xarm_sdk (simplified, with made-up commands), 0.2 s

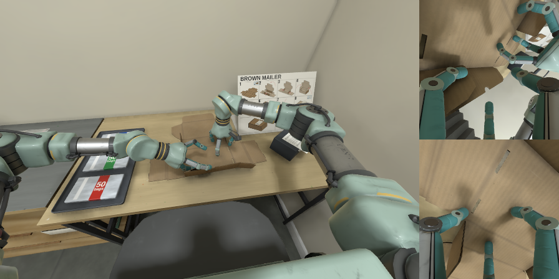R 556 -124 17, 0 1 -100, -11 99 1, 87, tips 0 -50 146, 46 26 146, -45 25 146. L 432 -25 76, 6 -82 -57, 88 -23 41, 88, tips 0 53 146, 45 -26 147, -45 -26 147. Base. Camera 103 -10 534, 69 -9 -72, -13 -99 0
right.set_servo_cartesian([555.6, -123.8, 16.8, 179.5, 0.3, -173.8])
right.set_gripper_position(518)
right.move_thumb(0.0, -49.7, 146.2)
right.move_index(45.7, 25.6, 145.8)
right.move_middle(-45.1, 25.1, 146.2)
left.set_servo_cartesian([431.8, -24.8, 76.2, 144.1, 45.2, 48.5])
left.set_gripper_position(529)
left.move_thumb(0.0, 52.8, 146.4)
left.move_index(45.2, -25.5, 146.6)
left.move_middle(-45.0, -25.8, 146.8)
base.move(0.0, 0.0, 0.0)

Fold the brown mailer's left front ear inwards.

right.set_servo_cartesian([553.5, -125.4, 3.1, 180.0, 0.1, -173.9])
right.set_gripper_position(428)
right.move_thumb(0.0, -50.7, 147.2)
right.move_index(42.7, 24.6, 146.8)
right.move_middle(-42.1, 24.4, 146.3)
left.set_servo_cartesian([435.3, -24.1, 88.9, 144.2, 45.3, 48.6])
left.set_gripper_position(403)
left.move_thumb(0.0, 40.8, 142.4)
left.move_index(34.2, -19.5, 141.6)
left.move_middle(-35.0, -19.9, 141.8)
